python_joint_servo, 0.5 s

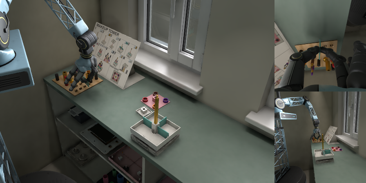R joints -70 72 -40 121 107 49 117, 461 325 90, -5 20 -98, -98 -19 1, 0, tips 0 -12 175, 30 110 168, 0 8 177, -30 112 167. Torso joints 711. Base. Camera 165 -1034 1009, 33 73 -59, 91 -41 0
arm.servo_j([-1.220, 1.248, -0.701, 2.110, 1.866, 0.855, 2.041])
arm.gripper.move(0.000)
arm.move_thumb(0.000, -0.012, 0.175)
arm.move_index(0.030, 0.110, 0.168)
arm.move_middle(0.000, 0.008, 0.177)
arm.move_ring(-0.030, 0.112, 0.167)
torso.move(0.711)
base.move(0.000, 0.000, 0.000)

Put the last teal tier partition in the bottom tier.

arm.servo_j([-1.023, 1.222, -0.778, 2.264, 1.912, 0.944, 2.043])
arm.move_thumb(0.000, 0.005, 0.167)
arm.move_index(0.030, 0.101, 0.174)
arm.move_middle(0.000, -0.019, 0.162)
arm.move_ring(-0.030, 0.099, 0.175)
torso.move(0.709)
